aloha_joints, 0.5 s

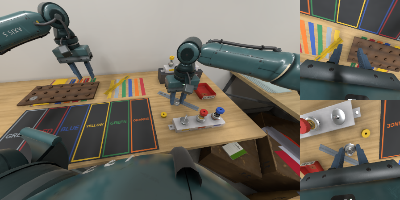R joints 97 17 -90 94 97 -92 54, 433 -13 73, 0 -1 -100, -40 92 -1, 33. L joints 124 73 -110 100 -78 101 -128, 417 404 142, 1 -1 -100, -42 91 -1, 43. Torso joints 255. Base. Head 15 45. Camera 108 21 385, 68 18 -71, 26 -97 0
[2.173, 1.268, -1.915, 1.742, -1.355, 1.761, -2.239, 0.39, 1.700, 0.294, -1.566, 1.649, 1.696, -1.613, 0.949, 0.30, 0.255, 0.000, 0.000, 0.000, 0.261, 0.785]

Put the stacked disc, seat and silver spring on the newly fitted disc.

[2.174, 1.267, -1.914, 1.740, -1.354, 1.763, -2.238, 0.39, 1.791, 0.370, -1.505, 1.780, 1.804, -1.679, 1.020, 0.00, 0.254, 0.000, 0.000, 0.000, 0.260, 0.785]
